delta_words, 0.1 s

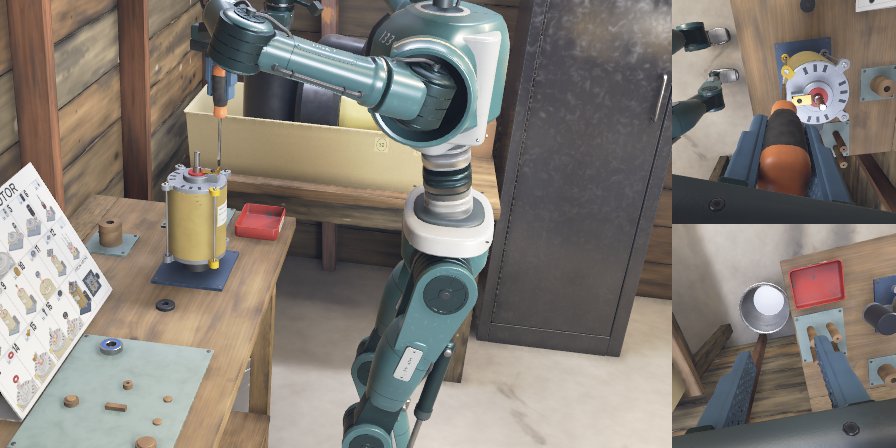R -92 536 1938, 1 100 1, -10 1 -99, 50. L -182 505 1597, -1 100 0, -90 -1 44, 29. Base. Camera 921, 3 43 90, 100 -7 0

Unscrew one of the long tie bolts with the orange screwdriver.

R right 0 L left 3 up 1 near 3 tipnear 1 cw 30 close 28 B500500500
